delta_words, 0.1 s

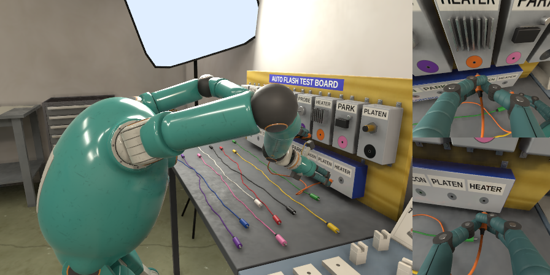R 378 377 879, 78 54 32, 44 -11 -89, 0, tips 0 -8 143, 12 -1 143, -12 15 148. L 339 251 989, 85 51 11, 11 3 -99, 0, tips 0 8 143, 12 3 144, -12 -15 148. Base. Camera 462, 0 25 97, 100 2 0

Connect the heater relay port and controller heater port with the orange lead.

R right 14 down 8 away 5 tipaway 0t500510496i500497499m500483493 L right 17 down 3 away 5 tipaway 0 open 1t500489495i500506497m500514495 B500500500
